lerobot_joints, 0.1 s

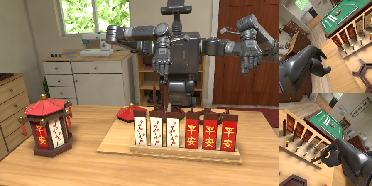R joints 118 19 -95 90 -108 78 -107, 570 -19 276, 9 0 -100, 100 0 9, 1, tips 15 35 124, 16 59 125, 6 44 65, -10 42 57, -22 41 52. L joints 90 62 -52 108 70 -93 39, 506 315 291, 6 0 -100, -100 -1 -6, 18, tips 15 -24 124, 15 -70 126, 6 -43 74, -10 -40 66, -21 -39 59. Torso joints 241. Base. Camera 1505 74 589, -91 -21 -37, -20 98 -6
{"right_j1.pos": 118.3, "right_j2.pos": 19.5, "right_j3.pos": -95.4, "right_j4.pos": 89.8, "right_j5.pos": -107.9, "right_j6.pos": 78.4, "right_j7.pos": -107.1, "right_grip.pos": 1, "right_thumb_x.pos": 15.2, "right_thumb_y.pos": 35.1, "right_thumb_z.pos": 123.9, "right_index_x.pos": 15.7, "right_index_y.pos": 58.7, "right_index_z.pos": 125.3, "right_middle_x.pos": 6.4, "right_middle_y.pos": 44.3, "right_middle_z.pos": 65.1, "right_ring_x.pos": -9.8, "right_ring_y.pos": 41.7, "right_ring_z.pos": 57.0, "right_little_x.pos": -21.6, "right_little_y.pos": 40.9, "right_little_z.pos": 52.0, "left_j1.pos": 90.0, "left_j2.pos": 61.8, "left_j3.pos": -52.1, "left_j4.pos": 108.3, "left_j5.pos": 69.8, "left_j6.pos": -92.6, "left_j7.pos": 39.3, "left_grip.pos": 19, "left_thumb_x.pos": 15.2, "left_thumb_y.pos": -23.9, "left_thumb_z.pos": 124.0, "left_index_x.pos": 15.5, "left_index_y.pos": -70.4, "left_index_z.pos": 125.7, "left_middle_x.pos": 6.4, "left_middle_y.pos": -43.4, "left_middle_z.pos": 74.4, "left_ring_x.pos": -9.9, "left_ring_y.pos": -40.2, "left_ring_z.pos": 66.4, "left_little_x.pos": -21.4, "left_little_y.pos": -39.1, "left_little_z.pos": 59.1, "t1.pos": 241.4, "forward.pos": 0.0, "left.pos": 0.0, "turn_left.pos": 0.0}

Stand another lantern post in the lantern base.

{"right_j1.pos": 121.3, "right_j2.pos": 25.8, "right_j3.pos": -95.9, "right_j4.pos": 103.1, "right_j5.pos": -106.3, "right_j6.pos": 80.9, "right_j7.pos": -100.9, "right_grip.pos": 0, "right_thumb_x.pos": 16.1, "right_thumb_y.pos": 47.8, "right_thumb_z.pos": 119.7, "right_index_x.pos": 17.7, "right_index_y.pos": 44.7, "right_index_z.pos": 120.3, "right_middle_x.pos": 6.4, "right_middle_y.pos": 44.2, "right_middle_z.pos": 63.1, "right_ring_x.pos": -9.9, "right_ring_y.pos": 41.8, "right_ring_z.pos": 56.3, "right_little_x.pos": -21.5, "right_little_y.pos": 41.5, "right_little_z.pos": 50.7, "left_j1.pos": 90.0, "left_j2.pos": 61.8, "left_j3.pos": -52.1, "left_j4.pos": 108.2, "left_j5.pos": 69.8, "left_j6.pos": -92.6, "left_j7.pos": 39.3, "left_grip.pos": 19, "left_thumb_x.pos": 15.3, "left_thumb_y.pos": -23.6, "left_thumb_z.pos": 124.1, "left_index_x.pos": 15.5, "left_index_y.pos": -70.5, "left_index_z.pos": 125.4, "left_middle_x.pos": 6.3, "left_middle_y.pos": -43.4, "left_middle_z.pos": 73.7, "left_ring_x.pos": -10.0, "left_ring_y.pos": -40.3, "left_ring_z.pos": 66.8, "left_little_x.pos": -21.0, "left_little_y.pos": -39.0, "left_little_z.pos": 59.0, "t1.pos": 241.0, "forward.pos": -0.1, "left.pos": 0.1, "turn_left.pos": 0.0}
